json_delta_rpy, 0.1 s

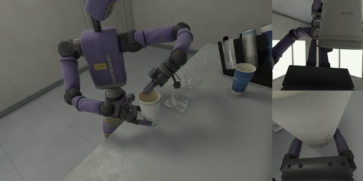R 385 176 872, 16 94 -31, 99 -16 4, 65. L 339 183 981, 12 -75 -65, 99 7 11, 5. Camera 868 126 1385, -80 2 -60, 10 99 -11

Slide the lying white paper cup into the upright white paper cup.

{"right": {"grip": 0.94}, "left": {"grip": 0.28}}
